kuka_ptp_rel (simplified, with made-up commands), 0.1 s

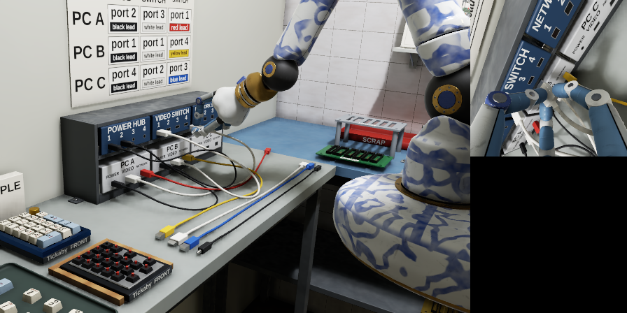R joints 15 27 18 132 15 -33 161, 596 -2 123, 80 -4 -60, -60 -1 -80, 12, tips 0 -11 142, 15 5 145, -14 4 145. Torso joints 511. Base. Camera -35 862 383, 50 -82 -29, -84 -54 6

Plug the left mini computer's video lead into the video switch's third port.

PTP_REL {A1 1.01, A2 0.42, A3 0.87, A4 -0.39, A5 -0.90, A6 0.37, A7 0.05}
GRIP(0.0)
